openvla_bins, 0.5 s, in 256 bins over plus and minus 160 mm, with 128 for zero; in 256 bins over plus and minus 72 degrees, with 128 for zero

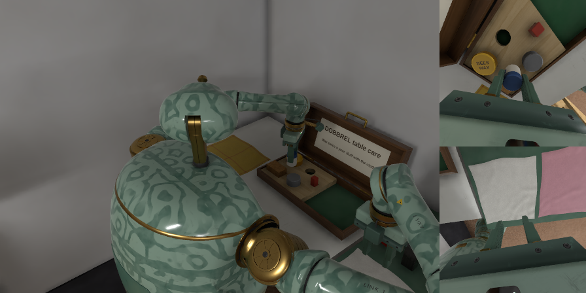R 358 248 860, 8 83 55, 63 39 -68, 40. L 265 35 1377, 5 83 55, -45 51 -73, 35. Base. Camera 923, -7 -83 -56

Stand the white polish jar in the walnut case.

128 128 128 128 128 128 93 179 140 143 129 136 133 58 128 128 128
